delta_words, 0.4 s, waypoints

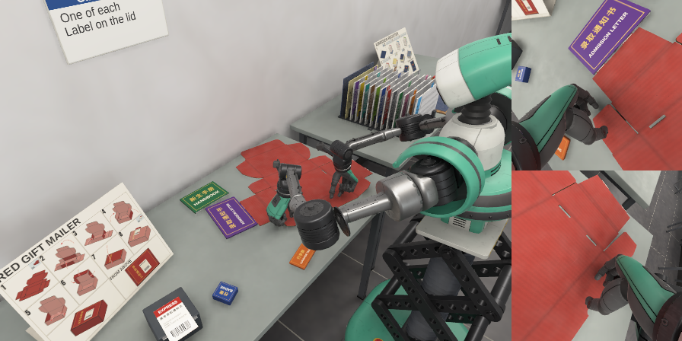R 263 904 1059, -31 91 -27, 70 41 59, 24, tips 15 18 124, 15 72 124, 6 43 74, -10 40 66, -21 40 59. L 53 904 934, 39 91 14, 85 -41 32, 25, tips 15 -19 124, 15 -74 125, 6 -44 75, -10 -40 67, -21 -39 60. Base. Camera 930, -3 59 81, 100 6 0

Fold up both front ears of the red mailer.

R left 1 down 9 near 1 tipaway 0 open 4t500500500i500507501m500500500r500500499l499500500 L right 14 up 1 away 10 tipaway 0 open 1t500500500i499499500m500500500r499500500l501500500 B500500500
